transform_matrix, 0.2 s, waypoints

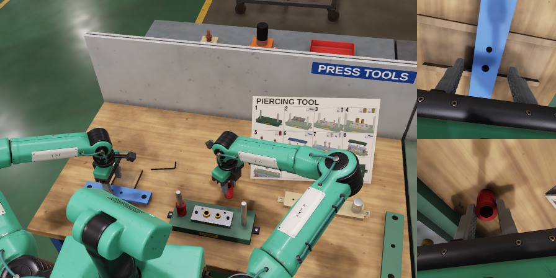R 572 -165 50, 0 -1 -100, 83 -56 0, 31. L 536 230 72, 0 0 -100, -99 12 0, 67. Base. Camera -319 -281 1231, 68 13 -72, 13 -99 -6
right matrix: 0.562 0.827 0.000 0.572 0.827 -0.562 -0.006 -0.165 -0.005 0.003 -1.000 0.050; gripper: 0.031
left matrix: -0.118 -0.993 0.000 0.536 -0.993 0.118 -0.001 0.230 0.001 -0.001 -1.000 0.072; gripper: 0.067
base: 0.000 0.000 0.000

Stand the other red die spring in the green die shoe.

right matrix: 0.562 0.827 0.002 0.565 0.827 -0.562 -0.005 -0.169 -0.004 0.004 -1.000 0.078; gripper: 0.000
left matrix: -0.118 -0.993 0.001 0.536 -0.993 0.118 -0.001 0.230 0.001 -0.001 -1.000 0.072
